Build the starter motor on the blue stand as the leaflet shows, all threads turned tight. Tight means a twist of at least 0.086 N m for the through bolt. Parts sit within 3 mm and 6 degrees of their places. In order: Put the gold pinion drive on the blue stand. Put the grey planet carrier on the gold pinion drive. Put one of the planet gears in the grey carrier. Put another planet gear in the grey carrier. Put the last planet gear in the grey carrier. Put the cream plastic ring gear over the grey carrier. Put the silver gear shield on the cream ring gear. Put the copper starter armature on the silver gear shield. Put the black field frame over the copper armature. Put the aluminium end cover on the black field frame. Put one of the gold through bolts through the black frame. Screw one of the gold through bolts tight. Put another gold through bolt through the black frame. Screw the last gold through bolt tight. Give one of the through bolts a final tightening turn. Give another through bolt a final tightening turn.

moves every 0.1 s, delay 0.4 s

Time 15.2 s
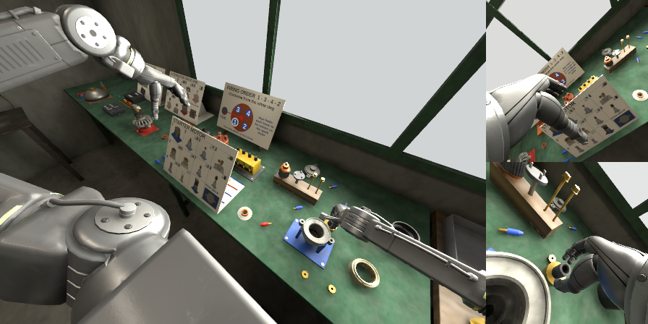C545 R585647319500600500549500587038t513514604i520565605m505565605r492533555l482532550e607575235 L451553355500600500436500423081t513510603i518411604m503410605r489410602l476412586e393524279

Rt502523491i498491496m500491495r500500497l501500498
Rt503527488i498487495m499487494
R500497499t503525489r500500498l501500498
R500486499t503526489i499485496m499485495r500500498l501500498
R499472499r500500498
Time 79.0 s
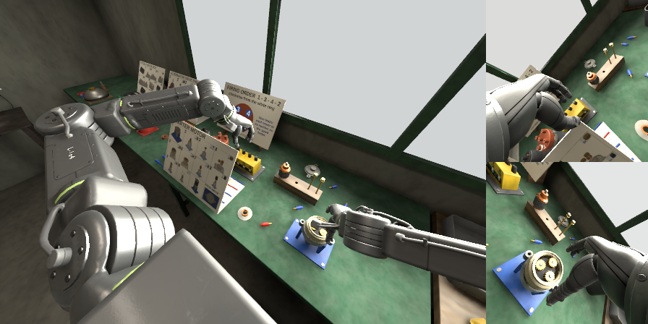C545 R568620302502600499542500591081t513491604i520588604m506589606r492534555l482533550e612548234 L502588362500600500423500437039t513486604i520435605m505435605r492466556l482467550e413549324

R555480454 L492565471500504500500
R555480454500502500500 L492564471500504500500
R555481454500502501500 L492564472500504500500e505517503
R555481454500503501500 L492564472500504499500e507518504
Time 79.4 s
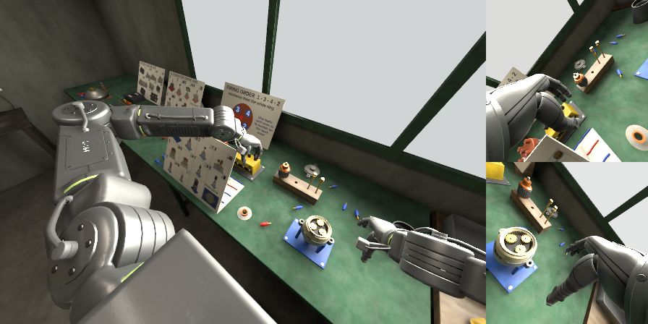C545 R584614288501600500544499590081t513491604i520588604m506589606r492534555l482533550e618543212 L507605356500600500419500441042t513488604i520434605m505434605r492466556l482467550e415550327

R555480454 L491563472500504499500
R554480454499502500500 L491561473500504500500
R554481454499502500500 L493552477500503500500
R552482456500502500500 L495540482500503500500
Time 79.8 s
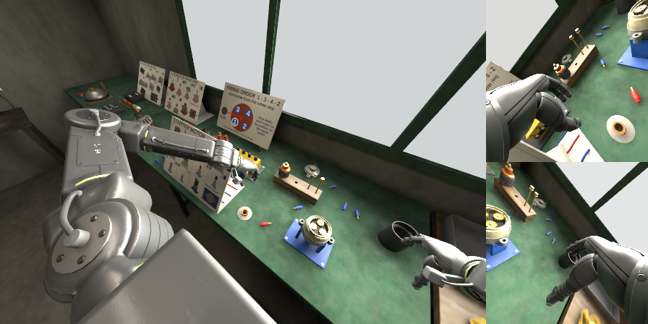C545 R602608274501600500546499589081t513491604i520588604m506589606r492534555l482533550e618544184 L505626347500600500417500444042t513488604i520434605m505434605r492466556l482467550e416554327

R545484463500502500500 L497524489
R534487470
R521492482
hold
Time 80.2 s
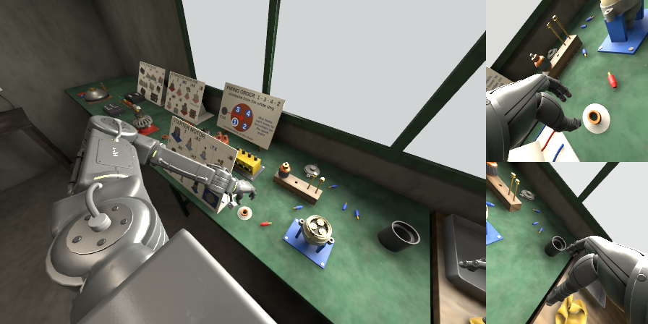C545 R620602259500600500548500588081t513491604i520588604m506589606r492534555l482533550e612549163 L503646339500600500415500448042t513488604i520434605m505434605r492466556l482467550e420561330

R503498497 L499500500
hold
R499499499500501500500
hold
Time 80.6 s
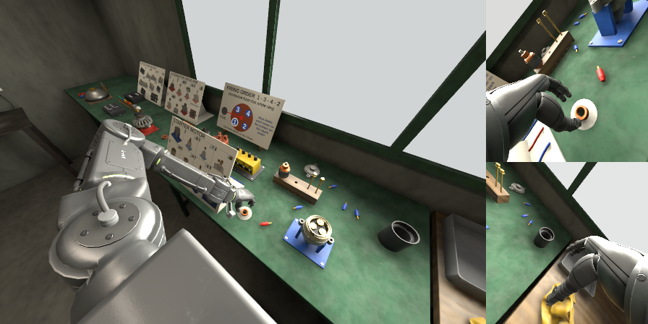C545 R632597249500600501549500587081t513491604i520588604m506589606r492534555l482533550e606554155 L502652336500600500414500449042t513488604i520434605m505434605r492466556l482467550e421563331

hold
hold
hold
hold
L499500500
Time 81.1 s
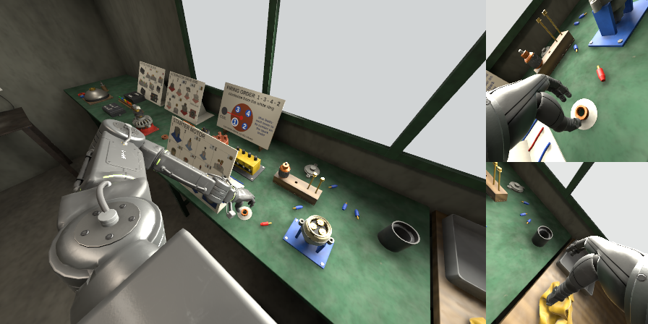C545 R633597248500600500550500587081t513491604i520588604m506589606r492534555l482533550e606554154 L502652336500600500414500449042t513488604i520434605m505434605r492466556l482467550e421563330

R498500500
hold
hold
R499499500
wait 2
L499510499
L499519499
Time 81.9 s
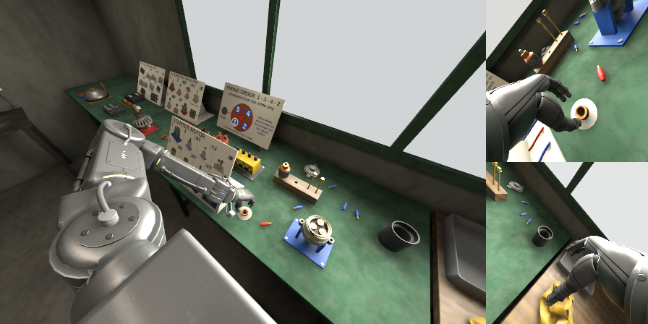C545 R633597248500600500550500586081t513491604i520588604m506589606r492534555l482533550e606554154 L502652337500600500414500449042t513488604i520434605m505434605r492466556l482467550e421563330

L499526499
L500525499
L500518499
hold
hold
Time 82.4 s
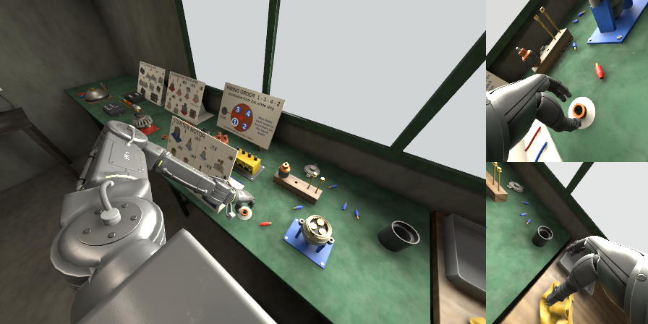C545 R633597248500600500550500586081t513491604i520588604m506589606r492534555l482533550e606554154 L502656336500600500414500449042t513488604i520434605m505434605r492466556l482467550e422565331

hold
hold
Lt500493500i500506500m500505500
Lt500488500i500511500m500511500
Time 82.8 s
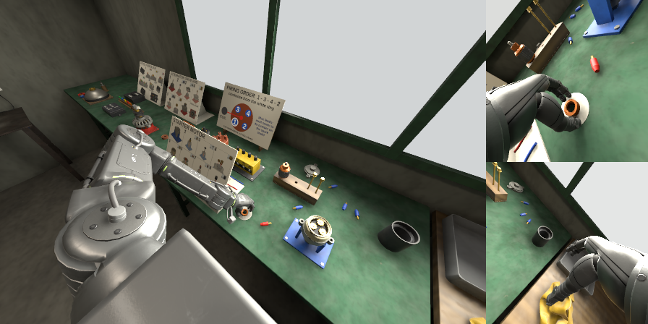C545 R633597248500600500550500586081t513491604i520588604m506589606r492534555l482533550e606554154 L502661336500600500414500449042t513488604i520434605m505434605r492466556l482467550e425568332

Lt500487500i500512500m500512500
Lt500496499i500502499m500502499
Lt500490497i499504498m500502498r500500498l500500499
Lt501483495i498507498m500505497l500500498
L501493500i499509498m500507497r500500497l501500498
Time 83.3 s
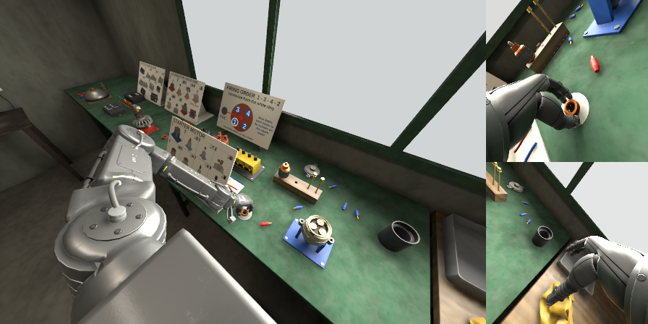C545 R633597248500600500550500586081t513491604i520588604m506589606r492534555l482533550e606554154 L502661336500600500414500449028t513481605i520441606m505440605r492466556l482467550e425568332

L503480499m500508498l501500498
L512466500500499500500t502485496i499510498r500500498l501500498
L525454500r500500498l500500498e506481507
L537448502500498500500r500500498l500500498
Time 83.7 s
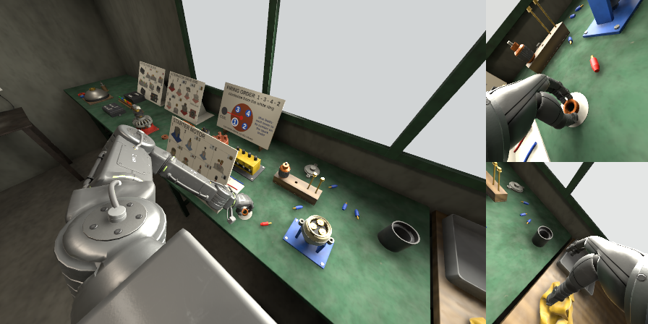C545 R633597248500600500550500586081t513491604i520588604m506589606r492534555l482533550e606554154 L502662336500600500414500449024t513478604i520441605m505441604r492466554l482467549e425568332

L545445502
L549445502500498500500r500500498l500500498
L549445501
L550446498500498500500e540478517
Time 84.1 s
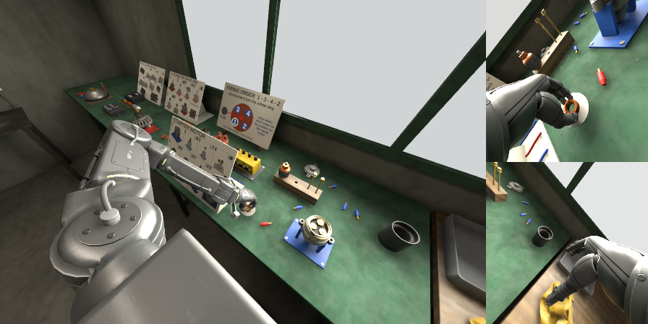C545 R633597248500600500550500586081t513491604i520588604m506589606r492534555l482533550e606554154 L507651337500600500414500448024t513478604i520442605m505442605r492466551l483467546e425565332

L551448492r499499498l500499499
L553454482500498500500
L553463470500498500500
L551475458500498500500
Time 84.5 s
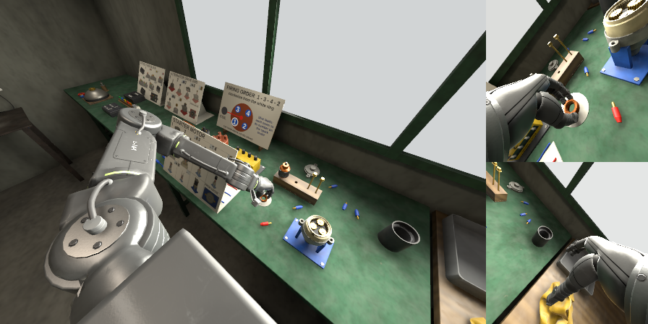C545 R633597248500600500550500586081t513491604i520588604m506589606r492534555l482533550e606554154 L522633337500600500415500447024t513478604i520442605m505442605r492466549l482467544e433559337

L547486449500498499500e570498504
L545497444500498499500e573502500
L544506444500498499500e575509493
L540512451e569513489
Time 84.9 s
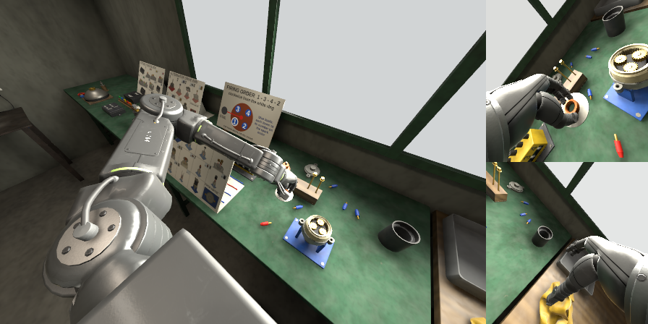C545 R633597248500600500550500586081t513491604i520588604m506589606r492534555l482533550e606554154 L539619331500600500417500445024t513478604i520442605m505442605r491465548l482466543e448552342

L534516463500499499500
L523514477
L512509489
L504504496
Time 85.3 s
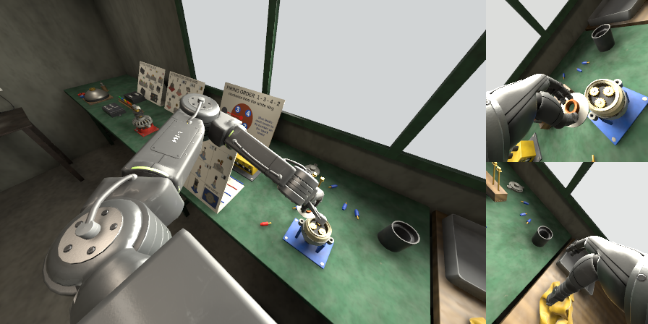C545 R633597248500600500550500586081t513491604i520588604m506589606r492534555l482533550e606554154 L554619314500600500418500443024t513478604i520442605m505442605r491465548l482466543e471553343

hold
hold
hold
hold
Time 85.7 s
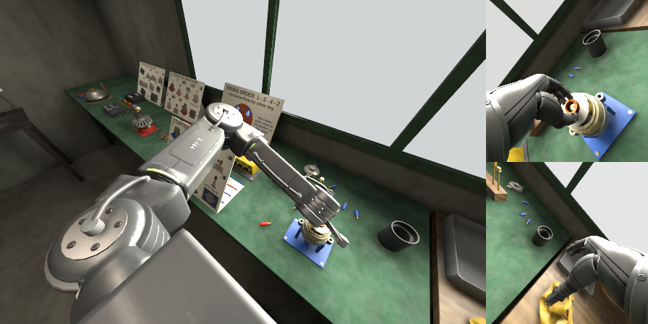C545 R633597248500600500550500586081t513491604i520588604m506589606r492534555l482533550e605554154 L562623307500600500419500442024t513478604i520442605m505442605r491465548l482466543e485557340

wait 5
L498499500
hold
hold
L498502500499499500500
L498505501
L498508501
L498508501499500500500
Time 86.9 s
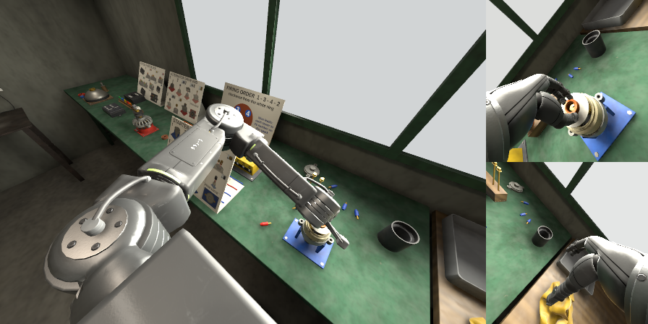C545 R633597248500600500550500586081t513491604i520588604m506589606r492534555l482533550e606554154 L562623307500600500418500442024t513478604i520442605m505442605r491465548l482466543e486558339

L498508500
L498508499
hold
hold
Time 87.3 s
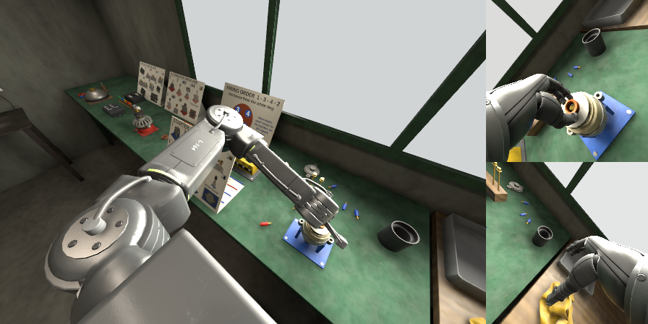C545 R633597248500600500550500586081t513491604i520588604m506589606r492534555l482533550e606554154 L562625307500600499419500442024t513478604i520442605m505442605r491465548l482466543e485559339

L499501500
hold
hold
hold
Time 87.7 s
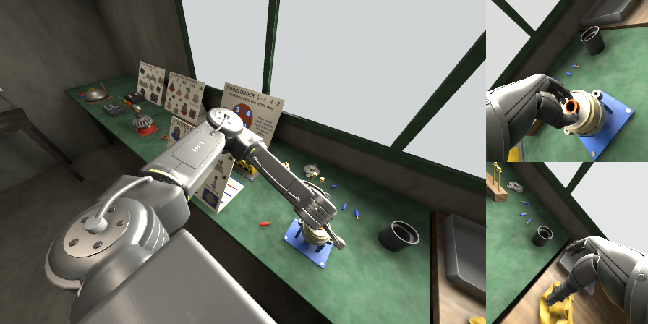C545 R633597248500600500550500586081t513491604i520588604m506589606r492534555l482533550e606554154 L562627307500600498419499442024t513478604i520442605m505442605r491465548l482466543e485560339

hold
Lt501492498i499505499m500503499
Lt500499500i500500501m500500501
Lt500501500i500499500m500499500
Lt500501500i500498500m500498500
L498501500t500502499i500497499m500498499
Lt500502500i500497500m500497500
Lt500503500i500495500
hold
Li500495500
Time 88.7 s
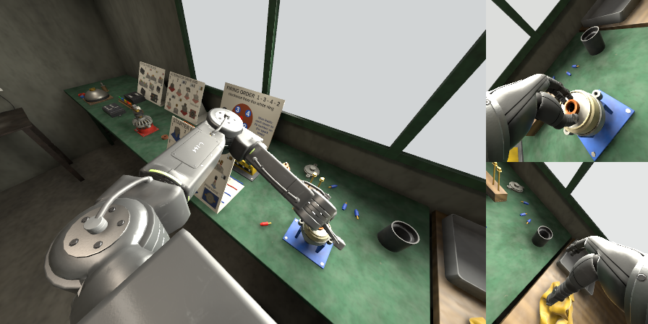C545 R633597248500600500550500586081t513491604i520588604m506589606r492534555l482533550e606554154 L562628307500600498419499442027t513480604i520441606m505441605r491465548l482466543e485561339

Lm500499500
L499497500
L499491500
L499483500
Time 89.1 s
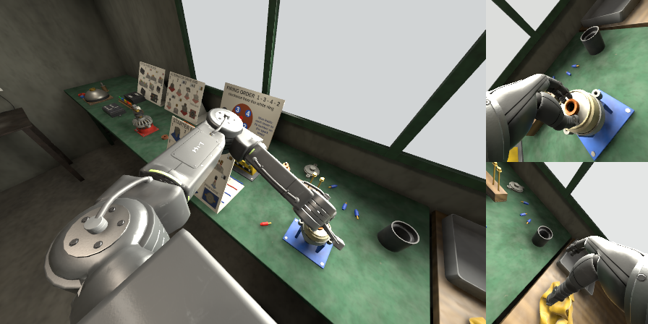C545 R633597248500600500550500586081t513491604i520588604m506589606r492534555l482533550e606554154 L562628307500600498419499442032t513483604i520439605m505439605r491465548l482466543e485561339

L499477500t500501500i500501500m500499500r500501503l500501503e498485502
L499479499i500502500e500485501
L499486500l500499504
Lr500500504l500500504
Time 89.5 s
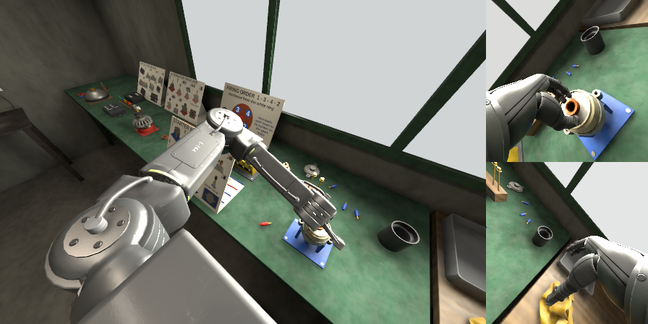C545 R633597248500600500550500586081t513491604i520588604m506589606r492534555l482533550e606554154 L562627307500600498419499442035t513484604i520435605m505438605r491465548l482466543e485560339

L498497500r500500504
L498499500r500499503
Lr500500502
L498500502t500503500i500497500m500497500l501500501
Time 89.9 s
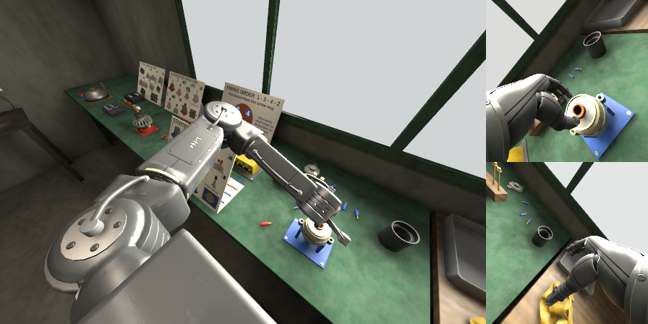C545 R633597248500600500550500586081t513491604i520588604m506589606r492534555l482533550e606554154 L562621307500600498419499442035t513484604i520436605m505437605r491466551l482467546e485556340

L497500511500499499500r500500501
L495499524500498499500
L492499540500496500500
L490499552500494500500
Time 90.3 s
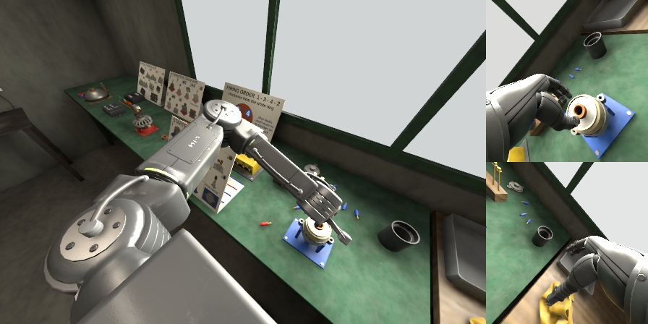C545 R633597248500600500550500586081t513491604i520588604m506589606r492534555l482533550e606554154 L562620307500600498419499442035t513484604i520436605m505437605r491466555l482467549e485555340

L488499561501493500500e470493506
L488499564501493500500
L487499566501493500500
L488499566501493500500
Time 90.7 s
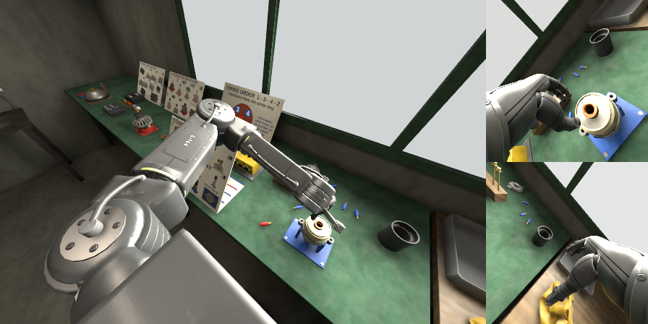C545 R633597248500600500550500586081t513491604i520588604m506589606r492534555l482533550e606554154 L560620315500600498420499440041t512487604i520434605m505434605r491466556l482467550e480555341

L487499566501493500500
L488499566501493500500
L487499566501493500500e489499502
L488499566501493500500e494499501
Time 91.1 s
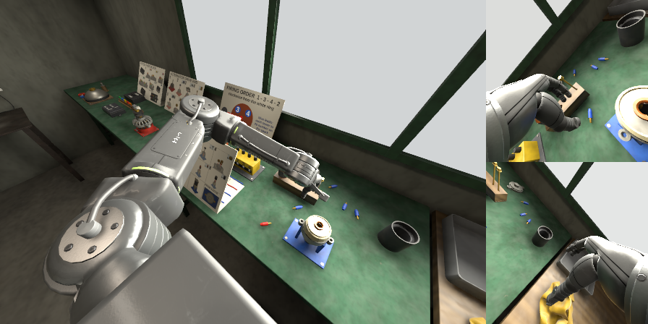C545 R633597248500600500550500586081t513491604i520588604m506589606r492534555l482533550e606554154 L558620333500600499425499434041t512487604i520434605m505434605r491466556l482467550e471553343

L488499565501493500500e497499501
L488499561501493500500e500500501
L490499552501494500500e503501500
L492499540e505501500
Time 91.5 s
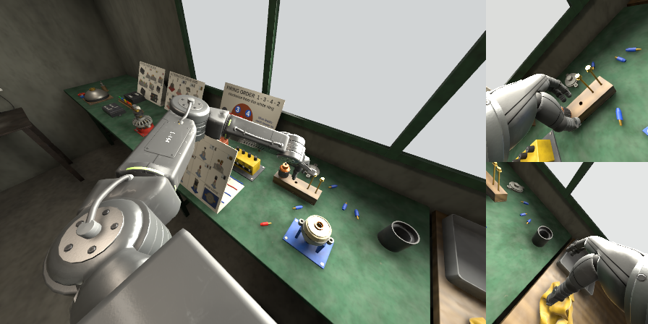C545 R633597248500600500550500586081t513491604i520588604m506589606r492534555l482533550e606554154 L554620357500600499430499428041t512487604i520434605m505434605r491466556l482467550e465553343

L495499524
L497500511501499500500
hold
L499500500
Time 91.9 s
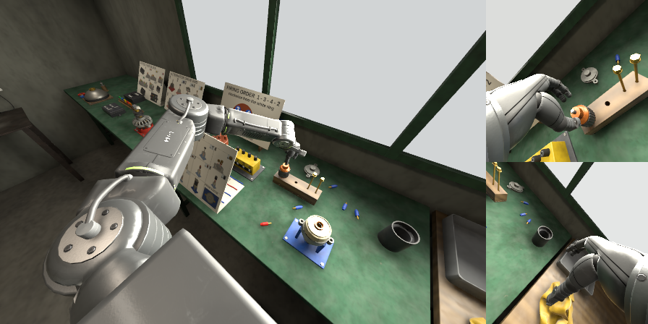C545 R633597248500600500550500586081t513491604i520588604m506589606r492534555l482533550e606554154 L550620376500600499436499423041t512487604i520434605m505434605r491466556l482467550e464553343

hold
L499499500
hold
hold
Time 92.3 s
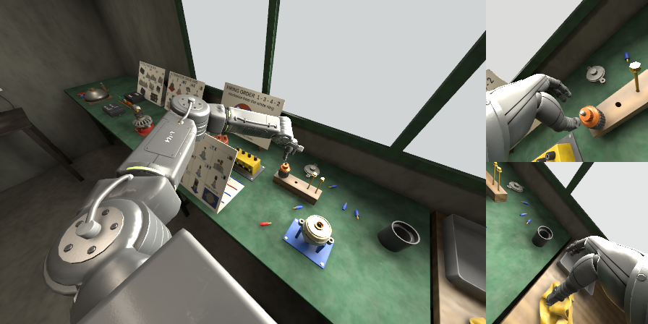C545 R633597248500600500550500586081t513491604i520588604m506589606r492534555l482533550e606554154 L550620381500600500437500423041t512487604i520434605m505434605r491466556l482467550e465553343

L499507498
L498517497
L498528497
L498533498
L499531498
L499525498
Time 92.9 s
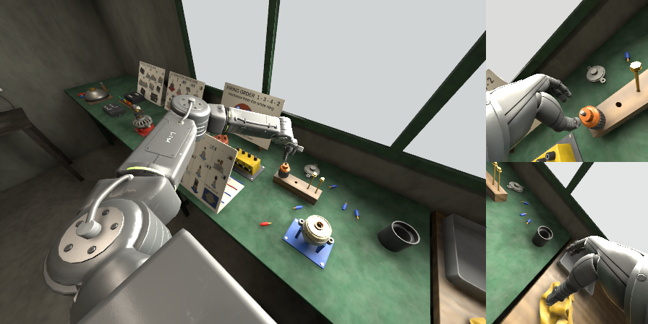C545 R633597248500600500550500586081t513491604i520588604m506589606r492534555l482533550e606554154 L550621381500600500437500423041t512487604i520434605m505434605r491466556l482467550e465553343

L499515499
L499508499
hold
hold
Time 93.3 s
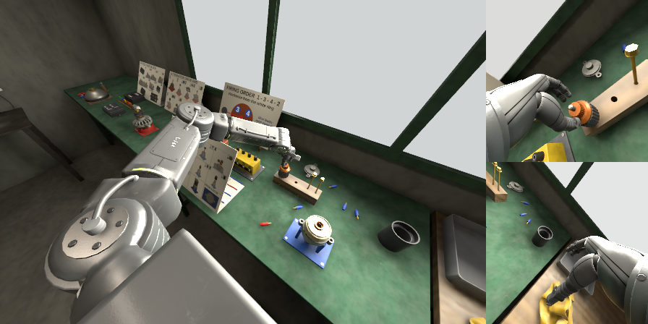C545 R633597248500600500550500586081t513491604i520588604m506589606r492534555l482533550e606554154 L549631380499600500437500423041t512487604i520434605m505434605r491466556l482467550e467558343

hold
Lt500497500i500503500m500502500
Lt500491500i500508500m500508500
Lt500488500i500512500m500511500
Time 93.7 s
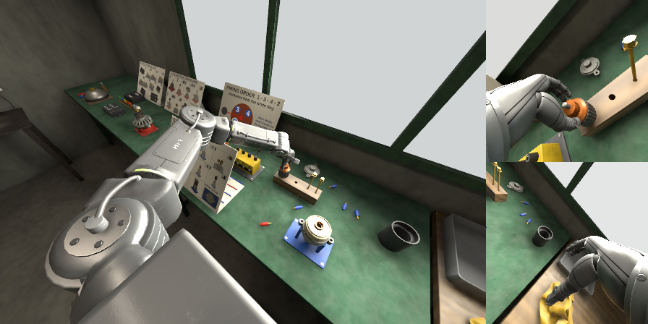C545 R633597248500600500550500586081t513491604i520588604m506589606r492534555l482533550e606554154 L550634380500600500437500423041t512487604i520434605m505434605r491466556l482467550e467561342

Lt500489500i500512500m500511500
Lt500495500m500508500
Lt501492498i499502499m500501499r500500499l500500499
Lt502479493i498508497m500507496r500500497l500500498
Lt504467485i497513494m500512493
Li498514494m500513493l501500498
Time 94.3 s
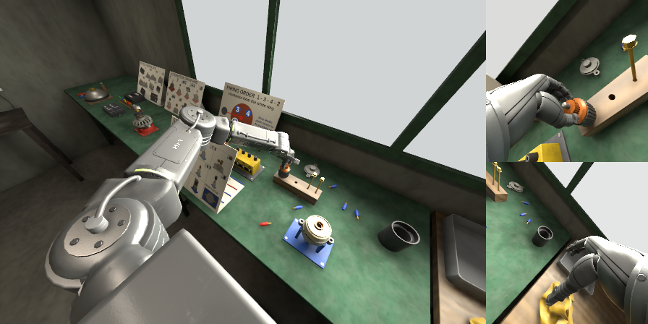C545 R633597248500600500550500586081t513491604i520588604m506589606r492534555l482533550e606554154 L550634380500600500437500423023t512479605i521444606m505443605r491466556l482467550e467561342

Lt504467485i497518494m499517493r500500498l501500498
Lr500500498
Lr500500498l500500498
Lm500516493r500500498l500500498
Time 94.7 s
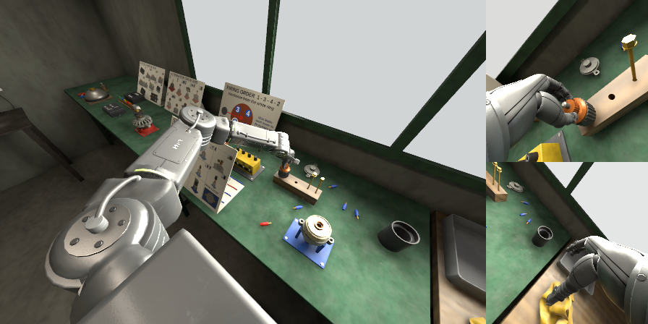C545 R633597248500600500550500586081t513491604i520588604m506589606r492534555l482533550e606554154 L550634380500600500437500423021t513477604i520444605m505444604r492466553l482467548e467561343

hold
Lr500500498l500500498
L498493500
L498481500e497489501
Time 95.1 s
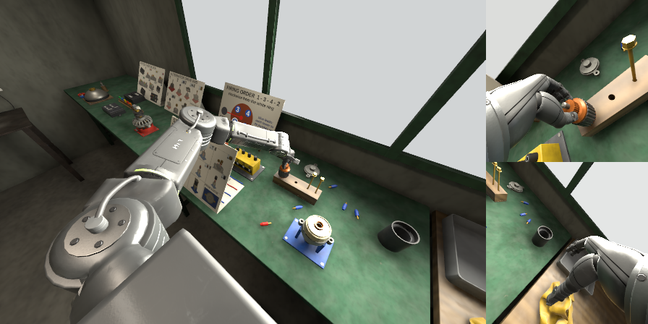C545 R633597248500600500550500586081t513491604i520588604m506589606r492534555l482533550e606554154 L550634380500600500437500423020t513477604i519444605m504445605r492466551l482467546e467561343

L499467497e493481501
L501452490500501499500t503467485r500499499l500499499e491474502
L503443476500502499500
L506443461500504500500
L509445449500506500500
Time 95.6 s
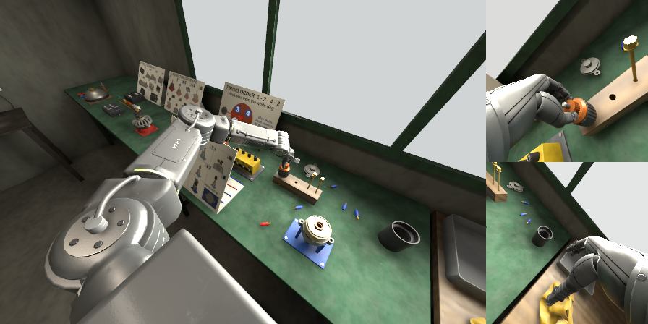C545 R633597248500600500550500586081t513491604i520588604m506589606r492534555l482533550e605554154 L549633380499600500437500423020t513477604i519444606m504445605r492467549l482467544e467560342

L510449443500507500500r500499499l500499499
L510452440500507500500
L510454437500507500500e505478498
L511460434500507501500e512477497
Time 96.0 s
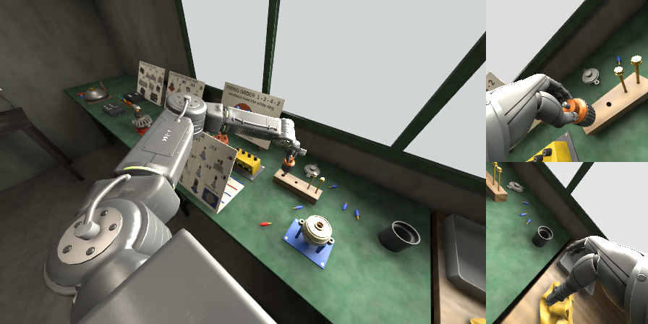C545 R633597248500600500550500586081t513491604i520588604m506589606r492534555l482533550e605554153 L551616372500600500435500424020t513477604i519444606m504445605r492466548l482466543e463552343

L511468430499507501500e517480497
L512479428499507500500e522486497
L512489426499508500500t502467485r499499500e529490496
L512498426500508500500e535494495
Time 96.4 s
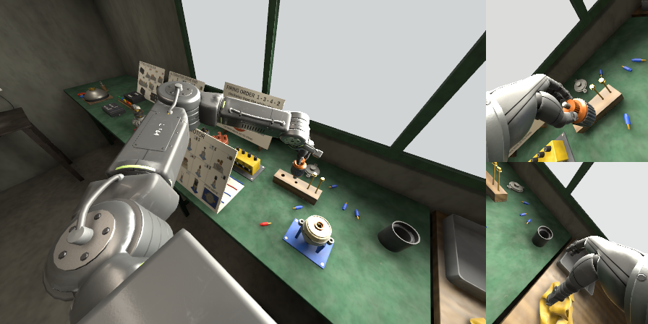C545 R633597248500600500550500586081t513491604i520588604m506589606r492534555l482533550e605554154 L554602353501600501429501429020t513477604i519444606m504445605r492465547l482465542e462545342

L512504426500507500500e541488492
L510507433500506500500e541486490
L508506445499505500500e537483488
L505504461499504500500e528485489
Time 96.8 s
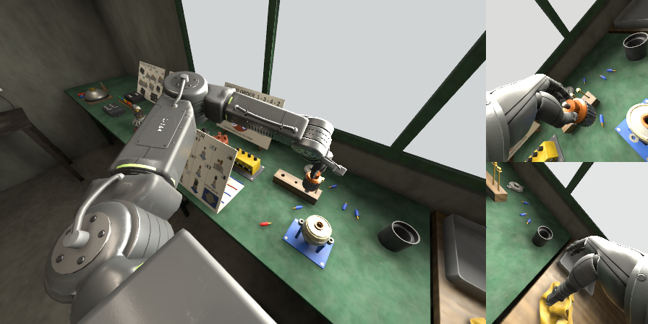C545 R633597248500600500550500586081t513491604i520588604m506589606r492534555l482533550e605554154 L558596331500600500424500435020t512477604i519444606m504445605r491464547l482465542e468540342

Le517486491
L499499491
hold
hold
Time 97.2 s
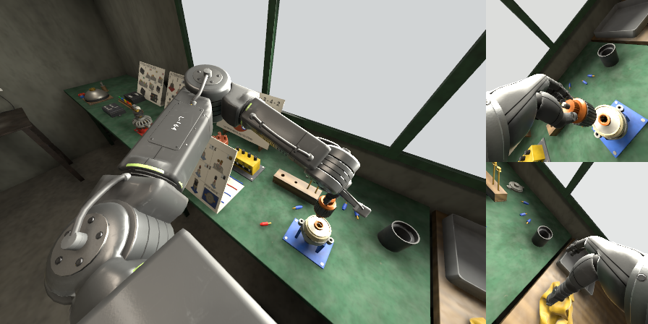C545 R633597248500600500550500586081t513491604i520588604m506589606r492534555l482533550e605554154 L562599311500600501420500440020t512477604i519444606m504445605r491464547l481465542e480536339

hold
hold
hold
hold
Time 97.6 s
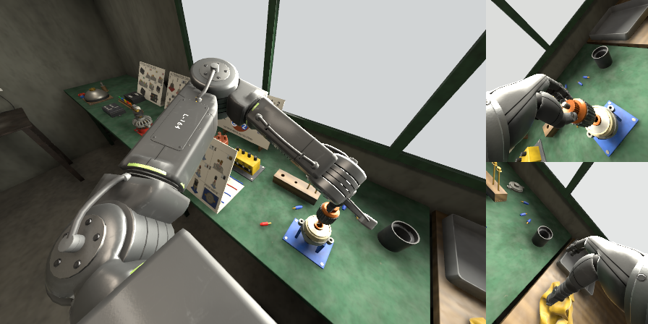C545 R633597248500600500550500586081t513491604i520588604m506589606r492534555l482533550e605554154 L562600307500600500419500441020t511477604i519444606m504445605r491464547l481465542e484533337

hold
L497499498500500499500
L497503497499500498500
L497506497
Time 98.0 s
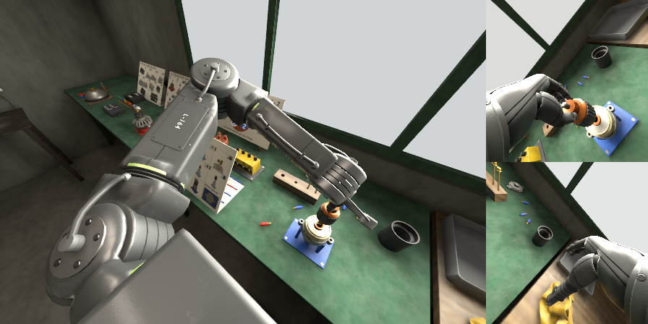C545 R633597248500600500550500586081t513491604i520588604m506589606r492534555l482533550e605554154 L562600307500600500419500441020t511477604i519444606m504445605r491464547l481465542e484533337

L497509499e501506501
L498511499e504507500
L498514500e503508501
L498515499e504510501
